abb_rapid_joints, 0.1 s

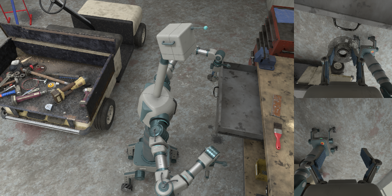R joints 127 86 -107 130 -80 99 -135, 341 -372 248, 0 0 -100, 0 -100 0, 96. L joints 121 72 -105 98 98 -98 25, 468 444 266, 0 0 -100, -1 -100 0, 49. Torso joints 268. Base. Camera 39 -1015 1644, -5 65 -76, 100 8 0
T_ROB_R: MoveAbsJ [126.7,86.1,-107.0,130.3,-79.9,98.6,-135.4], vmax, fine, tool0;
T_ROB_R: g_MoveTo 96.0;
T_ROB_L: MoveAbsJ [120.8,71.9,-104.7,98.1,98.2,-97.6,25.4], vmax, fine, tool0;
T_ROB_L: g_MoveTo 49.0;
Set_torso [268.2];
Set_base [0.0,0.0,0.0];

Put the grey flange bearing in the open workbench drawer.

T_ROB_R: MoveAbsJ [126.7,86.4,-107.0,130.2,-80.0,98.7,-135.7], vmax, fine, tool0;
T_ROB_L: MoveAbsJ [121.0,71.9,-104.6,98.5,98.2,-97.7,25.8], vmax, fine, tool0;
T_ROB_L: g_MoveTo 39.2;
Set_base [37.7,26.5,-2.7];
